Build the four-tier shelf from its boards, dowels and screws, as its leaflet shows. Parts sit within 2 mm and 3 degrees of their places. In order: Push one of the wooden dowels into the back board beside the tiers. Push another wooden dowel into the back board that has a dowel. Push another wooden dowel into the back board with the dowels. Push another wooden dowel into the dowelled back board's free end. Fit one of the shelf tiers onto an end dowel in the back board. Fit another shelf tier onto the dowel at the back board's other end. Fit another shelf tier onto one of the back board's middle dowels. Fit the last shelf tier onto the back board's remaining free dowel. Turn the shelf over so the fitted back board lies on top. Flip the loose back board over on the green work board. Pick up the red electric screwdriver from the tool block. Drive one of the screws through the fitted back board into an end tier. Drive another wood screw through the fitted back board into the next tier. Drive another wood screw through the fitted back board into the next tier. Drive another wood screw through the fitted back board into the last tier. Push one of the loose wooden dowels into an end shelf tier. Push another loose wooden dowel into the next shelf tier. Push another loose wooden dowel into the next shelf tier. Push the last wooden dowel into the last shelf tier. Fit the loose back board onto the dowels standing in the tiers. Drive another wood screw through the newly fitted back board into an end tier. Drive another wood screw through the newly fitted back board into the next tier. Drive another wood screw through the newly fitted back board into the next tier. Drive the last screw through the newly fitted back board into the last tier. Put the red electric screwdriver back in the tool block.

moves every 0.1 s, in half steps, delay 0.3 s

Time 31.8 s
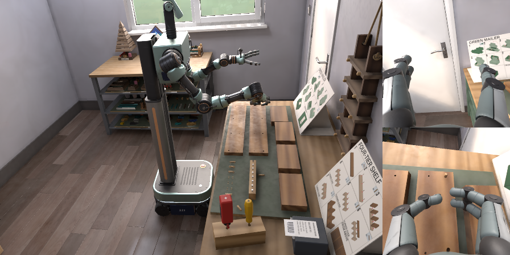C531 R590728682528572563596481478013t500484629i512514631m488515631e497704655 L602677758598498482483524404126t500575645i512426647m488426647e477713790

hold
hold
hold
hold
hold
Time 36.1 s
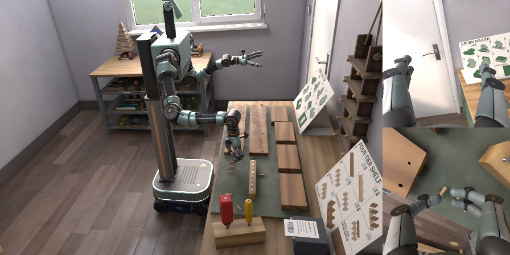C531 R533738558500600500545500410015t500484629i512515631m488516630e460684591 L603677753598498478479524405126t500575645i512426647m488426647e479713791

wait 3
R502504504
R503510505499496502500
R503516508499492502500
R505518510500490500500
R505520507498492499500
R503518505498494499500
R500516506
R500512503500498500500
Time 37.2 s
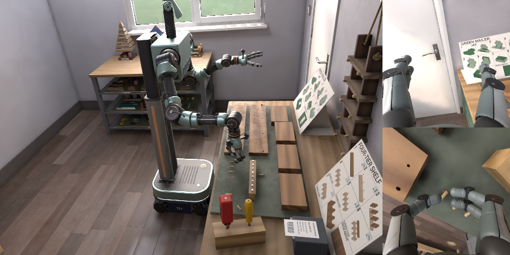C531 R534742559500600500549500413015t500484629i512515631m488516630e462686594 L603677753598498478479524405126t500575645i512426647m488426647e479713791

R499508502
R499504502
hold
hold
R499500502
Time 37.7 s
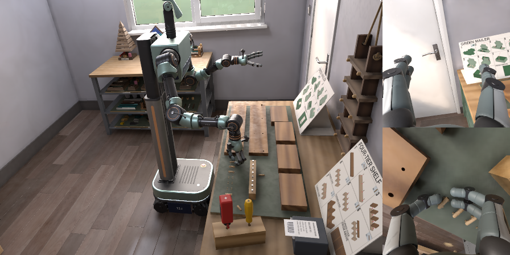C531 R534746560500600500551500414015t500484629i512515631m488516630e463688595 L603677753598498478479524405126t500575645i512426647m488426647e479713791

hold
R499496502
R499494502
R499492502
hold
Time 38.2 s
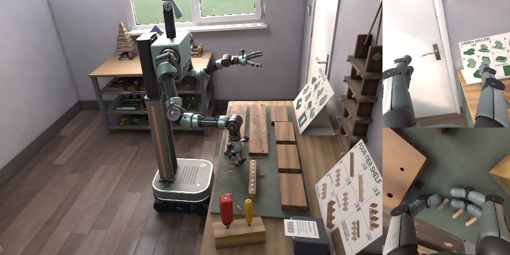C531 R534746560500600500551500414015t500484629i512515630m488516630e463688595 L603677753598498478479524405126t500575645i512426647m488426647e479713791

hold
hold
Rt500505500i500495500m500496500
hold
Rt500505500i500495500m500496500
Rt500504500i500495500m500495500
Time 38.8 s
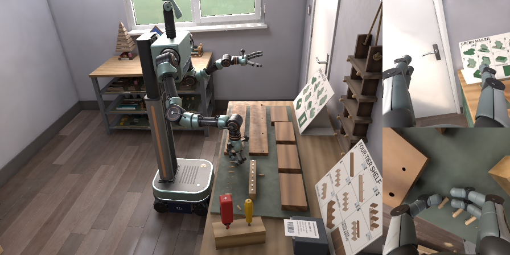C531 R534745560500600500551500414015t500484629i512515630m488515630e463688595 L603677753598498478479524405126t500575645i512426647m488426647e479713791

Ri500495500
Rt500503500i500495500m500495500
Rt500504500i500496500m500495500
Rt500500499i500500499m500500499
Rt500501498i500499499m500499499
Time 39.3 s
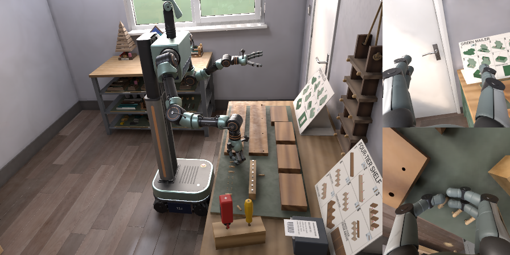C531 R534745560500600500551500414001t500490630i512507631m488509630e463688595 L603677753598498478479524405126t500575645i512426647m488426647e479713791

Rt500503496i500498498m500497497
hold
Rt500504498i500498499m500497499
Rm500496499
hold
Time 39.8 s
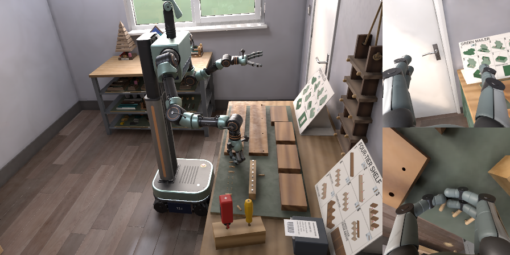C531 R535745560500600500551500414000t500491629i512504629m488508630e463688595 L603677753598498478479524405126t500575645i512426647m488426647e479713791

Ri500498500m500495498
hold
R499484504t500504498
R500460506m500494497
R513448525504498493500t500505498i500498499
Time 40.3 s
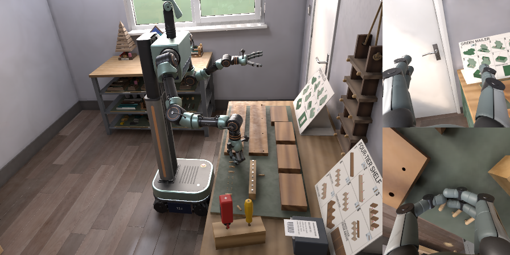C531 R534745560500600500551500414000t500492629i512503629m488508631e463688595 L603677753598498478479524405126t500575645i512426647m488426647e479713791

R535450554509496484500t500505497
R551464584512494476500
R560474599514492472500t500504498i500497499m500497499
R560480608515492468500t500505497m500497499
R559484612516492463500
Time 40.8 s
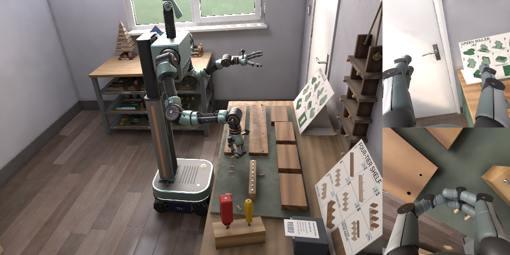C531 R540736567507600504553499415000t500494628i512502629m488504629e461686593 L603677753598498478479524405126t500575645i512426647m488426647e479713791

R555486611517494462500i500497498
R553486612518494458500
R552486611518494458500
R552486611517494456500t500501499i500499500m500500501
R555488614517496456500t500500501i500500501m500501501
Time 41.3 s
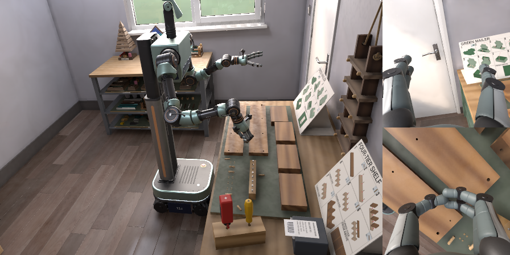C531 R556732595536592517557493418000t500495628i512502629m488503629e457693600 L603677753598498478479524405126t500575645i512426647m488426647e479713791

R556488609515498455500
R556490609516500453500t500501500
R556490609516502453500
R556490612516502453500
R556490612515502452500m500499500
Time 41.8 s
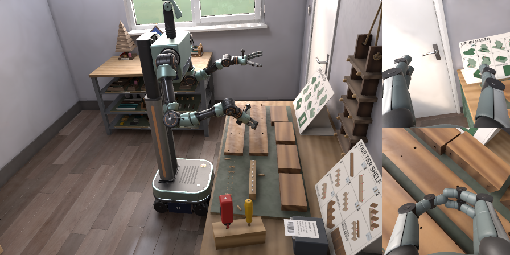C531 R572728624567568531555482419000t500494629i512503630m488504630e455706617 L603677753598498478479524405126t500575645i512426647m488426647e479713791

R551492603514502456500
R543496588512504465500
R530508560508502475500
R515524532
R503526508501500496500
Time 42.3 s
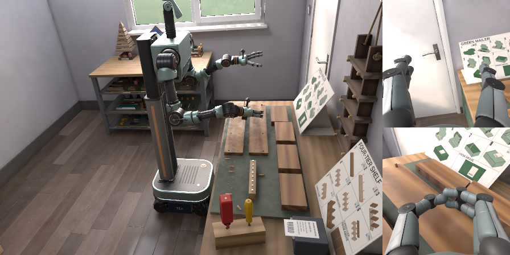C531 R587725652588532536544473415000t500494629i512503630m488504630e458715648 L603677754598498478479524405126t500575645i512426647m488426647e479713791

R497516500
hold
hold
hold
hold
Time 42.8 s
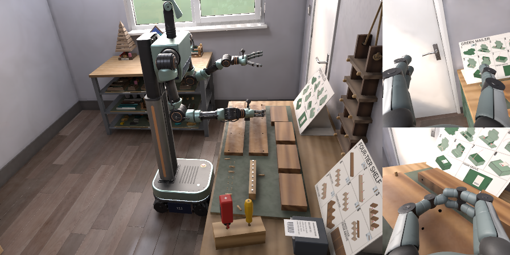C531 R590730658591523535541472413000t500494629i512503630m488504630e459715653 L603677754598498478479524405126t500575645i512426647m488426647e479713791

hold
R500498497
hold
hold
hold
R497498500
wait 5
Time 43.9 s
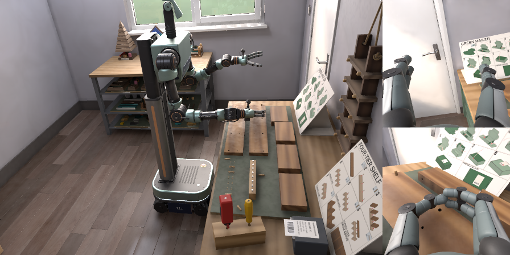C531 R590730658590524536541472413000t500494629i512503630m488504630e459715652 L603677754598498478479524405126t500575645i512426647m488426647e479713791

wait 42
R486500480498498506500t500501499i500500499
R471500457491494513500t500497500i500504500m500504500
R455502432487492521500t500491501i500510501m500509501
R444502418485492527500t500488502i500513501m500512501
R438502409482492532500t500491500i500511500m500510500
R436500405480490535500t500495499
R435500401480490538500
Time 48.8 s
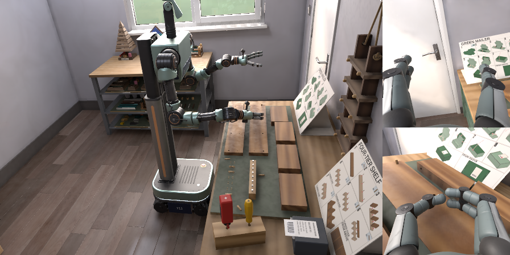C531 R582731645584539537549472418008t500486630i512511631m488511631e454714638 L603677754597498478479524405126t500575645i512426647m488426647e479713791

R436498403480492538500
R435498404479494537500
R435498404477494536500
R435498407479494537500
R436498405479494537500
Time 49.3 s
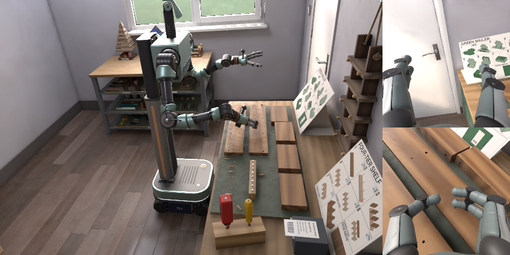C531 R565732620563570533564477427019t500482629i512517630m488517630e449701609 L603677753597498478479524405126t500575645i512426647m488426647e479713791

R435496404479496537500
R434498406479496537500
R434496406479496537500
R434496406479496537500
R434496406478496534500
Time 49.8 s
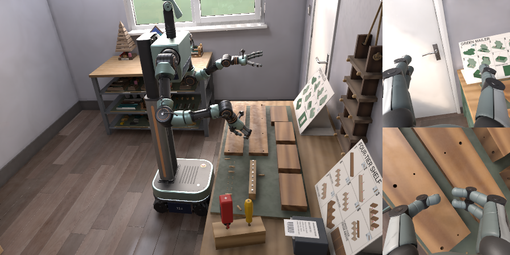C531 R548733595536591520573486433019t500482629i512518630m488517630e448686592 L603677753597498478479524405126t500575645i512426647m488426647e479713791

R434498408480496533500
R442502421482496530500
R452508440485498524500
R472520465
R488528487495500506500
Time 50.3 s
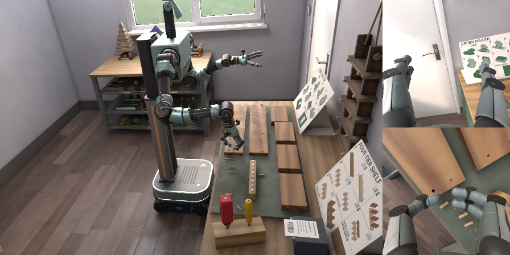C531 R530733571506600505578498437019t500482629i512518630m488517630e449679587 L603677753597498478479524405126t500575645i512426647m488426647e479713791

R496522499
R499508504
hold
hold
hold
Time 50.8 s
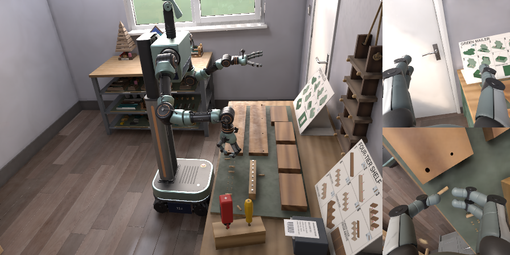C531 R527738566500600500578500438019t500482629i512518630m488517630e450681589 L603677753598498478479524405126t500575645i512426647m488426647e479713791

hold
hold
R500496503
hold
hold
R497498503
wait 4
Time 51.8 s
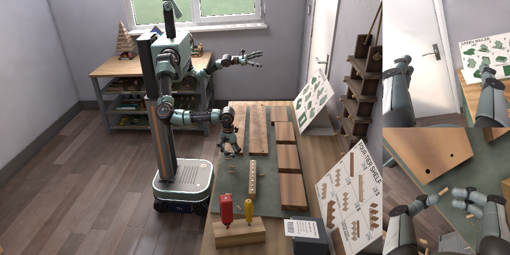C531 R527738567500600500578500438019t500482629i512518630m488517630e450681589 L603677753598498478479524405126t500575645i512426647m488426647e479713791

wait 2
R499504502
R500510503
R502516507
R502518507498498499500
R502520504
R500518503
R500514503
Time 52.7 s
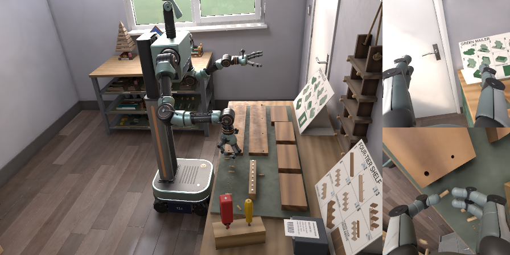C531 R527741567500600500578500438019t500482629i512518630m488517630e451684591 L603677753598498478479524405126t500575645i512426647m488426647e479713791

R500512503
R499508502
R499504502
hold
hold
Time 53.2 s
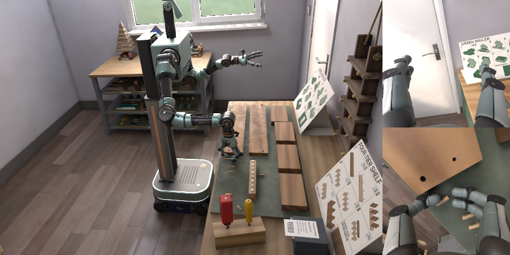C531 R528746567500600500579500438019t500482629i512518630m488517630e452686593 L603677753598498478479524405126t500575645i512426647m488426647e479713791

R497496503m500501501
R497492503
Rm500501501
hold
Rm500499500
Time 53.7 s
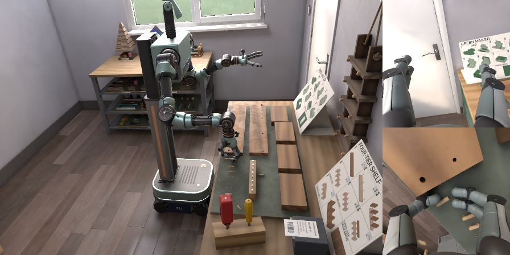C531 R528745568500600500579500438019t500481629i512518630m488518630e452686592 L603677753598498478479524405126t500575645i512426647m488426647e479713791

hold
Rt500504500i500496500m500496500
Rt500505500i500495500m500495500
Ri500495500m500495500
Rt500503500i500495500m500495500
Rt500503500i500495500m500495500
Rt500503500i500495500m500495500
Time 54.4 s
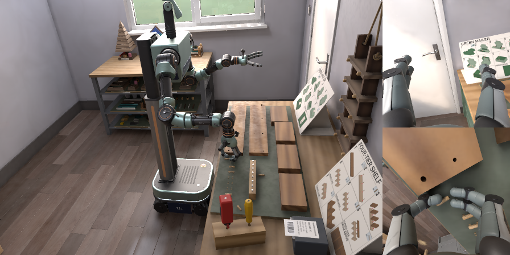C531 R528745568500600500579500438011t500486629i512513630m488513631e452686592 L603677753598498478479524405126t500575645i512426647m488426647e479713791

Rt500504500i500495500m500495500
Rt500504500i500495500m500495500
Rt500500499i500500499m500499500
Rt500500498i500500499m500499498
Rt500502497i500499498m500498497
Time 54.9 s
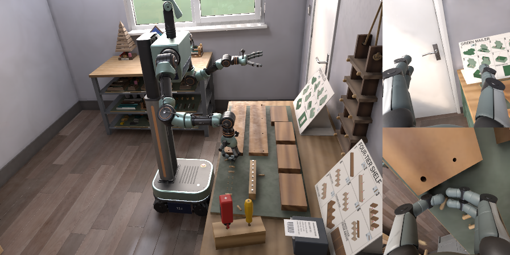C531 R528745568500600500579500438000t500490630i512506631m488507631e452686592 L603677753598498478479524405126t500575645i512426647m488426647e479713791

Rt500503498i500498499m500497498
Rt500504498i500497499
hold
Rm500495498
Ri500499500
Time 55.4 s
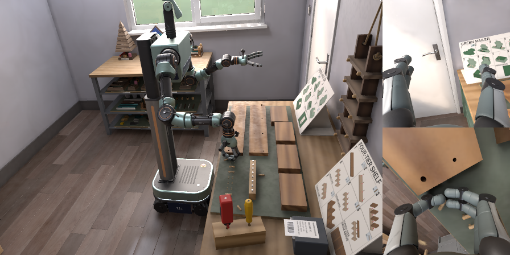C531 R528745568500600500579500438000t500490628i512505629m488507630e452686592 L603677753598498478479524405126t500575645i512426647m488426647e479713791

Rt500504499i500499500m500494497
hold
R499494502t500504498m500493496
R500472503501500498500t500504498i500498500
R505452510503500497500
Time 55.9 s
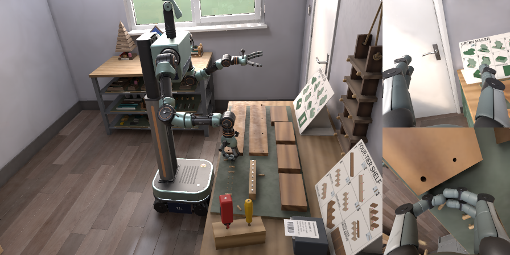C531 R528745568500600500579500438000t500491629i512503629m488507631e452686592 L603677753598498478479524405126t500575645i512426647m488426647e479713791

R522446535506498490500t500505497i500498499
R542454568510498479500
R558464589515500471500m500492495
R562472599518500468500
R564480600520500465500m500491495
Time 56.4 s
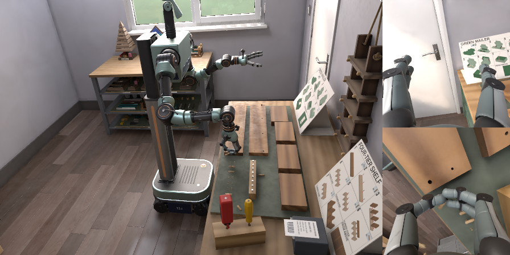C531 R533736574507600504579496439000t500491629i512502629m488507631e451683590 L603677753598498478479524405126t500575645i512426647m488426647e479713791

R565486602520500462500
R565490602523500459500
R564490603524502457500
R564492603524502457500
R564490603523502459500
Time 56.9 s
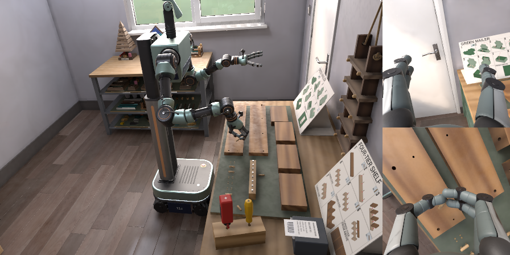C531 R551731600538590519576482437000t500491629i512502628m488507632e450689595 L603677753598498478479524405126t500575645i512426647m488426647e479713791

R564490603524504460500
R564490603524506460500
R563488602523506461500
R561488601521506460500
R564488603524508460500
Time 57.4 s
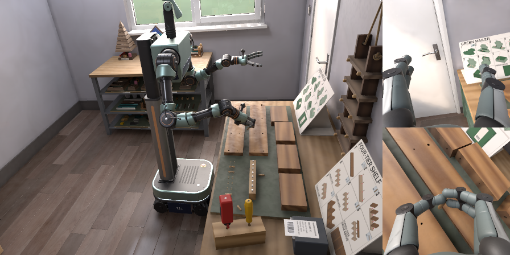C531 R569728627568565534564470429000t500491629i512502628m488507632e451705614 L603677753598498478479524405126t500575645i512426647m488426647e479713791

R563488602523510461500
R555490590520510467500
R543498572517510475500
R526516544510506485500
R510528516
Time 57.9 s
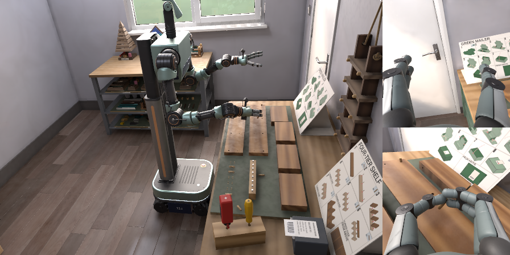C531 R585725652587532538548466419000t500491629i512502628m488507632e457715645 L603677754598498478479524405126t500575645i512426647m488426647e479713791

R499522502
hold
hold
hold
hold
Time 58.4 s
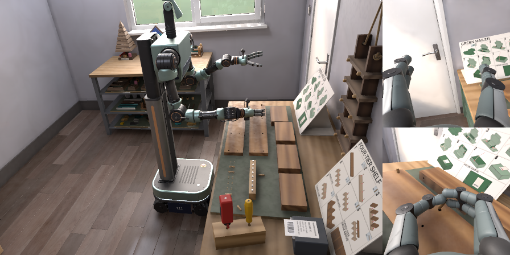C531 R589729658590524536543466416000t500491629i512502628m488507632e459715652 L603677754598498478479524405126t500575645i512426647m488426647e479713791

hold
R498498499
hold
R498500499t500505498m500490493
hold
R498498499
hold
